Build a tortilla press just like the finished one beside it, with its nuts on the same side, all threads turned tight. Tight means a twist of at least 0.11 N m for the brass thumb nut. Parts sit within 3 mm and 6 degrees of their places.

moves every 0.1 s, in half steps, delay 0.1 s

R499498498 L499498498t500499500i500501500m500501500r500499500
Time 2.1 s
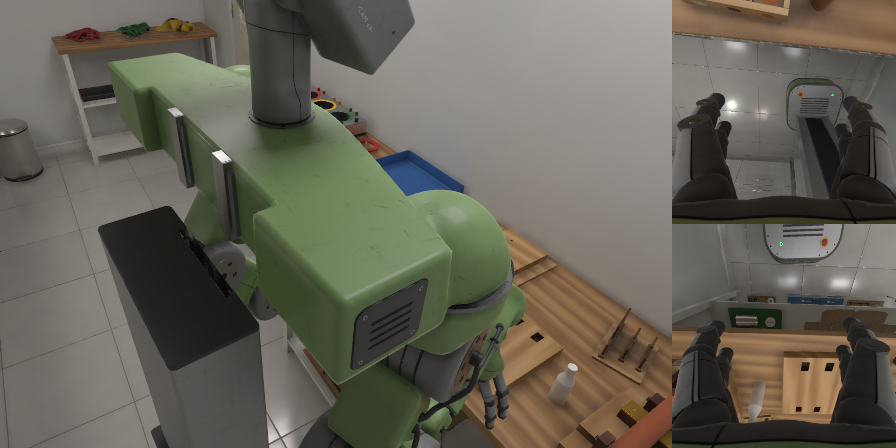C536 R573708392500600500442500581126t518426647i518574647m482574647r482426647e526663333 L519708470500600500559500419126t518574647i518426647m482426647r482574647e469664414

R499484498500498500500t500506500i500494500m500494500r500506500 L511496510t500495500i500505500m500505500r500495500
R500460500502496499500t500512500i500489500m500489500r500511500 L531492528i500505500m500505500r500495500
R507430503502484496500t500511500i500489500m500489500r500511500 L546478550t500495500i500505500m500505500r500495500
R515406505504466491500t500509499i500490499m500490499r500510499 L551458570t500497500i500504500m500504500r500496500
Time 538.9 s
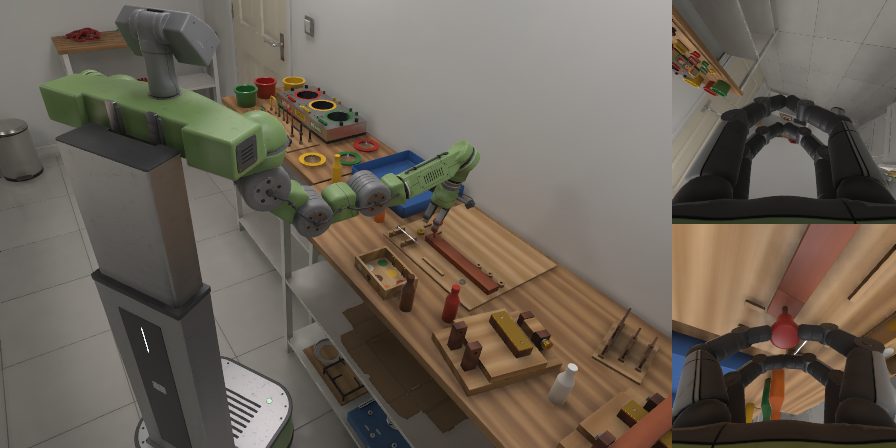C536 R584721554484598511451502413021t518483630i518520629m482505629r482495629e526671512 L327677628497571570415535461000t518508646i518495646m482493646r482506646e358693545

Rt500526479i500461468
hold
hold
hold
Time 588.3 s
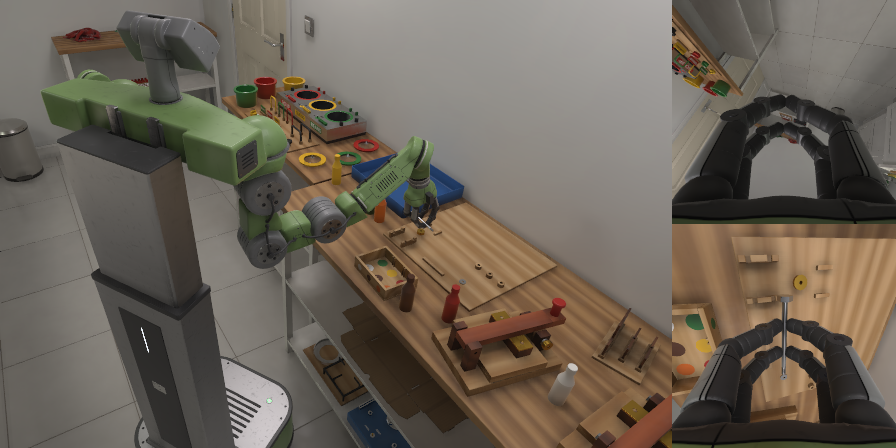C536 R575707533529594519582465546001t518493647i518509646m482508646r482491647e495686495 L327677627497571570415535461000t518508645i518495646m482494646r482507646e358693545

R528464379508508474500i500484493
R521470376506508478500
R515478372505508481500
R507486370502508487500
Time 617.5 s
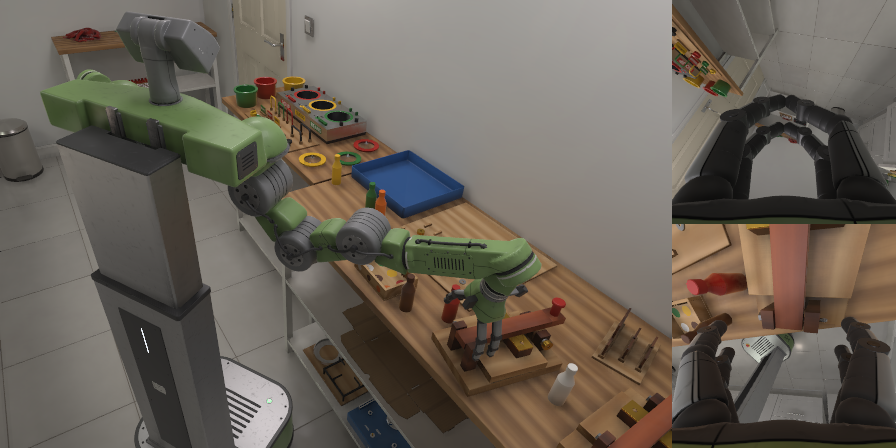C536 R584705436492597525531526409120t518432647i518568647m482568647r482432647e521659454 L327677627497571571415535461000t518508646i518495646m482494646r482507646e358692545

R549492617498476492500t500507499i500489499m500490499r500510499
R544496621495460487500t500506500i500489500m500490500r500510500
R533504613494448485500t500505500i500488500m500489500r500511500
R525510604493442484500t500506500i500487499m500488500r500512500
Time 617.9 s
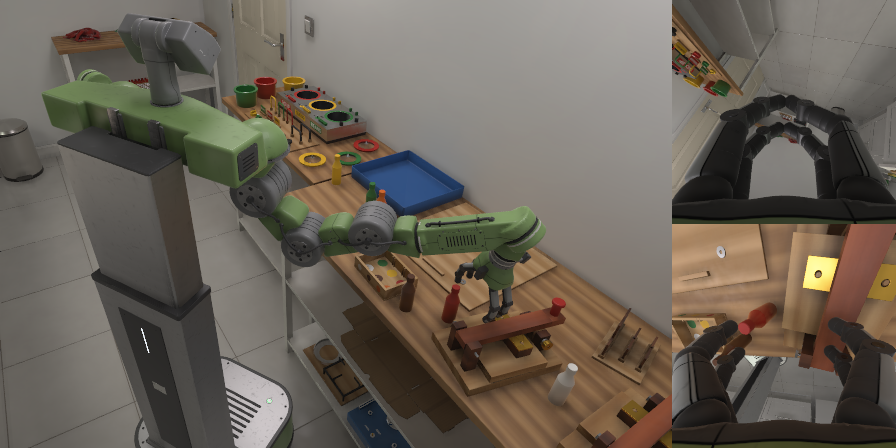C536 R595705464493598519556520420093t518443647i518552647m482553647r482447647e527663467 L327677628497571570415535461000t518508646i518495646m482494646r482507646e358692545

R519514594493438484500t500507500i500488495m500489498r500511498e505524555
R514520587492436486500t500508500i500488489m500489492r500511492e499514554
R511526582492436486500t500508500i500487485m500488486r500512486
R508536579491436489500t500509497i500489489m500488486r500512486e497530550
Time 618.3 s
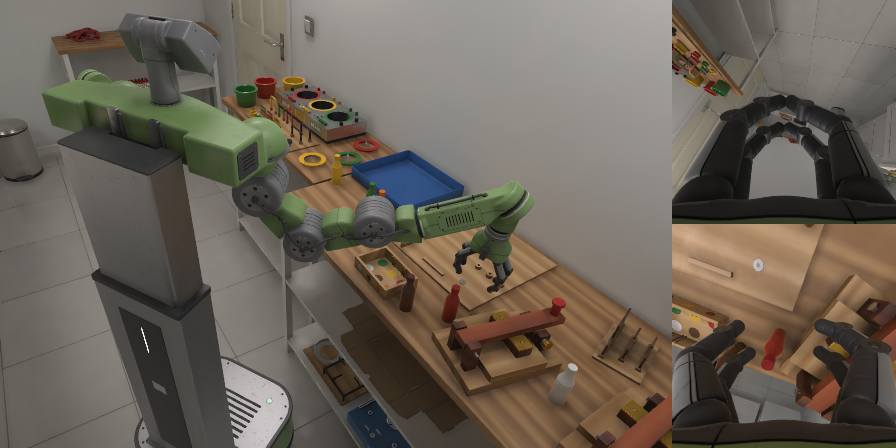C536 R599709481496599511585509448070t518451647i518537639m482540642r482460642e527668478 L327677628497571570415535461000t518508646i518495646m482494646r482507646e358692545

R504546577489438490500t500509492i500489494m500489491r500511491e494532548 Le500498500
R503560571490440492500t500509489i500492498m500489496r500510496
R501574556491450493500t500512487m500497499r500503499
R500576539495464496500t500511491i500497500m500495500r500505500
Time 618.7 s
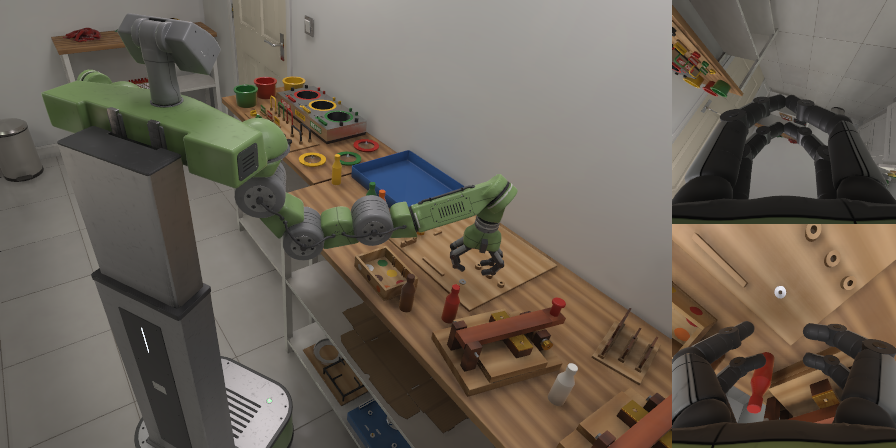C536 R601723498500600502600501494043t518466635i518524630m482525631r482474631e527678488 L327677628497571570415535461000t518508646i518495646m482494646r482507646e358692545

R498566520496480498500t500508495r500503500
R497544507499492498500t500506499
R497522502t500499502m500499500r500501500
Rt500503500
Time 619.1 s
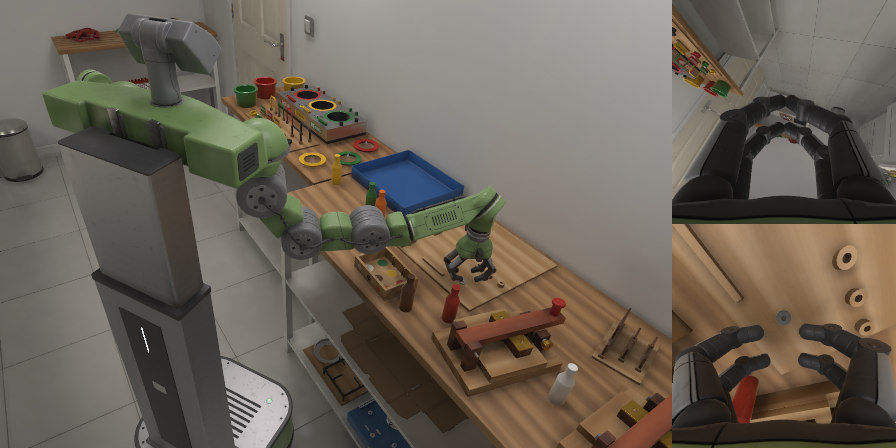C536 R601733501500600500600500504033t518474631i518523631m482523631r482477631e526684490 L327677628497571570415535461000t518508646i518495646m482494646r482507646e358692545

hold
Li500504498
hold
Lt500497499
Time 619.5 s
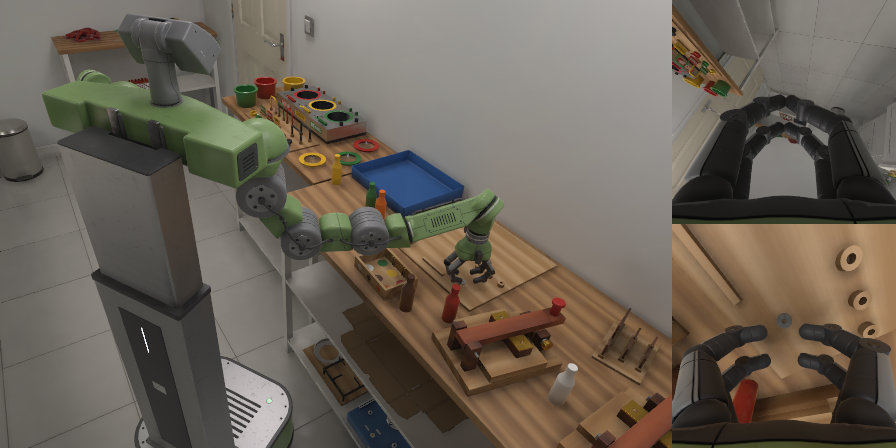C536 R601733501500600501600500503030t518477630i518523631m482523631r482477631e526684490 L327677628497571570415535461000t518508646i518495646m482494646r482507646e358692545

hold
hold
hold
hold
Lt500498499
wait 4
R500516496500498500500
R500534493498498501500
R500536496
R499526498
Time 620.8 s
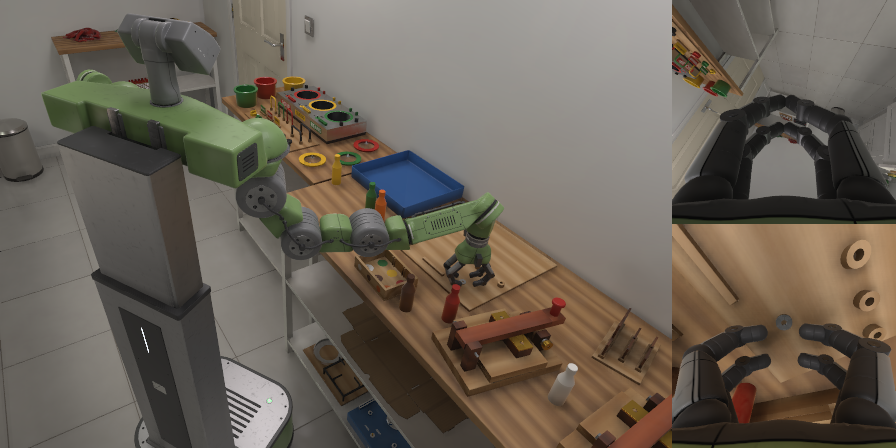C536 R601738500499600500600501504030t518477630i518523631m482523631r482477631e526687489 L327677628497571570415535461000t518508646i518495646m482494646r482507646e358692545

R497514499
hold
R497498499
Rt500502500i500497500m500497500r500503500
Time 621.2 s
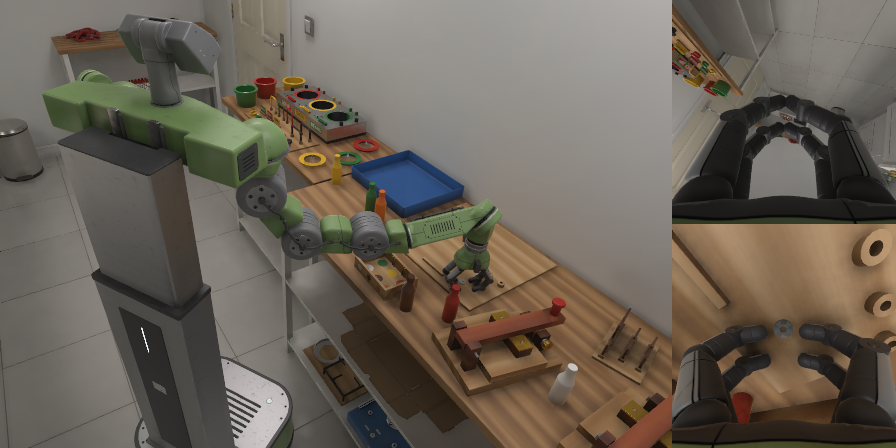C536 R601741500500600500600500504030t518477630i518523631m482523631r482477631e525688489 L327677628497571570415535461000t518508646i518495646m482494646r482507646e358692545

Rt500504500i500495500m500495500r500505500
Rt500504500i500495500m500495500r500505500
Rt500504500i500495500m500495500r500505500 Li500503499
Rt500503500i500495500m500495500r500505500
Rt500503500i500495500m500495500r500505500
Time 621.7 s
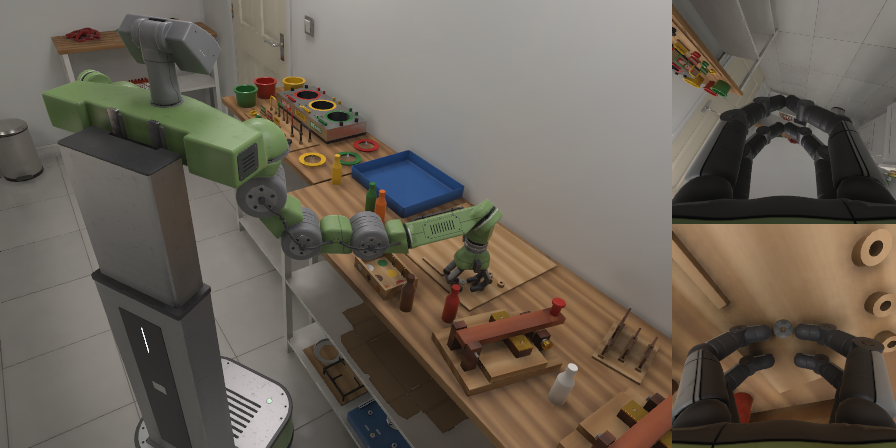C536 R601741500500600500600500504020t518481631i518517631m482517631r482483631e525688489 L327677628497571570415535461000t518508646i518495646m482494646r482507646e358692545

Rt500503500i500495500m500495500r500505500
Rt500504500i500495500m500495500r500505500
Rt500499500i500499500m500495500r500505500
Rm500495500r500505500
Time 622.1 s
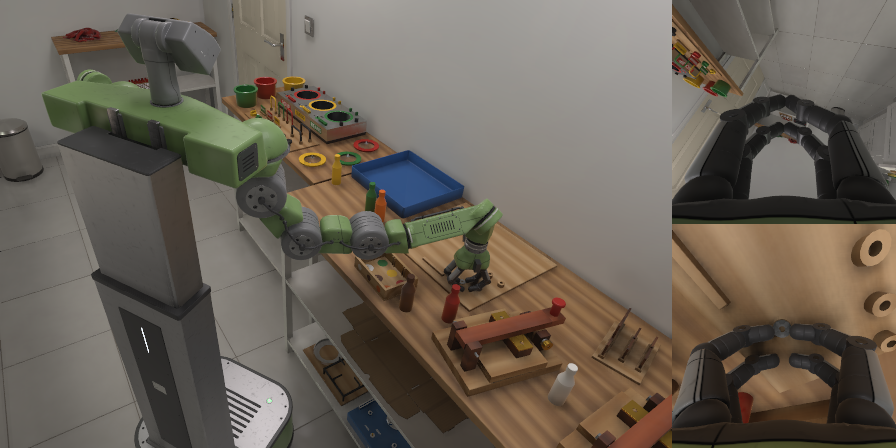C536 R601741500500600500600500504014t518484631i518513631m482511631r482488631e525688489 L327677628497571570415535461000t518508646i518495646m482494646r482507646e358692545

Ri500500499m500495500r500505500
Rm500495500r500505500
Rt500503499i500497499m500498499r500501499
Rt500506498i500493497m500495496r500504496
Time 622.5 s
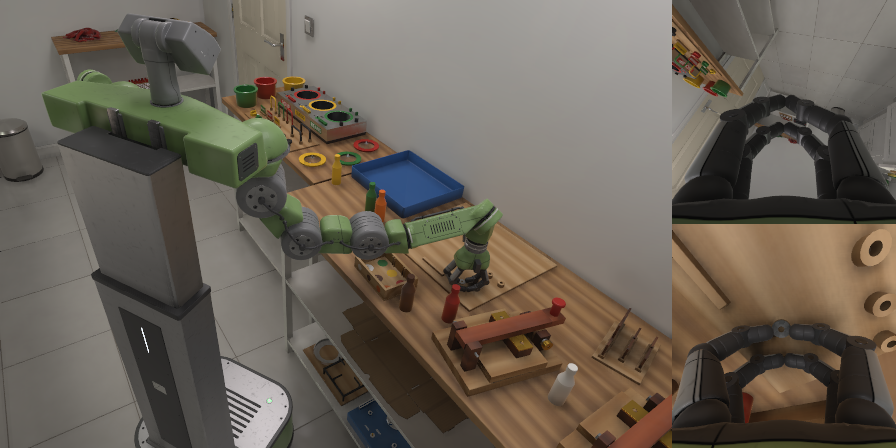C536 R601741500500600500600500504014t518483630i518513631m482506631r482493631e525688489 L327677628497571570415535461000t518508646i518495646m482494646r482507646e358692545

Rt500506498r500505496
hold
Rm500496498r500504498
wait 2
R504488514
R507476535
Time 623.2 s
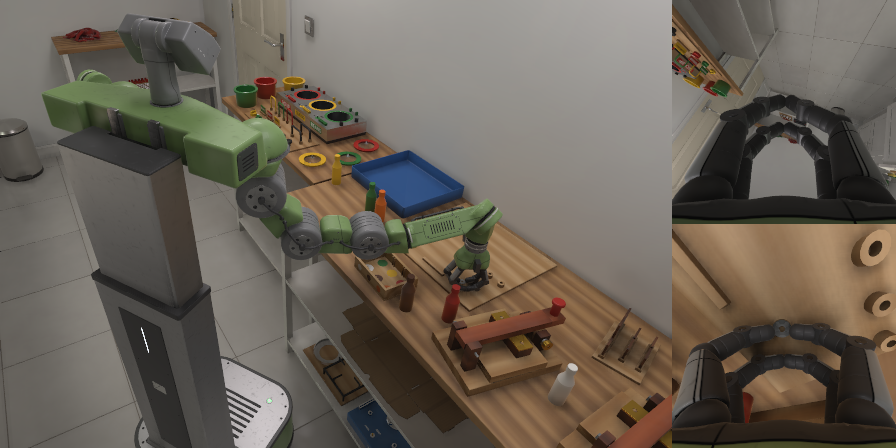C536 R601740501500600500600500504013t518484631i518513631m482506630r482494629e526687490 L327677627497571570415535461000t518508646i518495646m482494646r482507646e358692545

R508466572
R501460604 Li500504498
R489448618503494501500
R475442618504488502500
